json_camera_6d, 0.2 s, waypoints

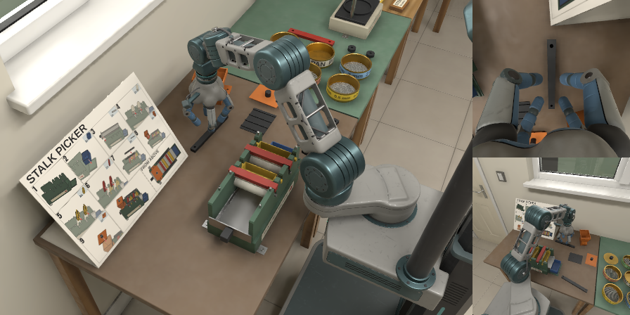R -82 -115 1492, 0 66 75, -20 -74 65, 49, tips 0 -34 157, 34 0 158, 0 34 158, -34 0 158. Camera 1115, 0 -66 -75
{"arm": {"position": [-0.082, -0.115, 1.492], "rotation": [-0.979, 0.153, -0.136, -0.205, -0.735, 0.646], "gripper": 0.049, "thumb": [0.000, -0.034, 0.157], "index": [0.034, 0.000, 0.158], "middle": [0.000, 0.034, 0.158], "ring": [-0.034, 0.000, 0.158]}}

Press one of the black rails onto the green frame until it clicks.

{"arm": {"position": [-0.082, -0.114, 1.492], "rotation": [-0.978, 0.155, -0.138, -0.207, -0.735, 0.645], "gripper": 0.048, "thumb": [0.000, -0.034, 0.157], "index": [0.035, 0.000, 0.157], "middle": [0.000, 0.034, 0.158], "ring": [-0.034, 0.000, 0.158]}}
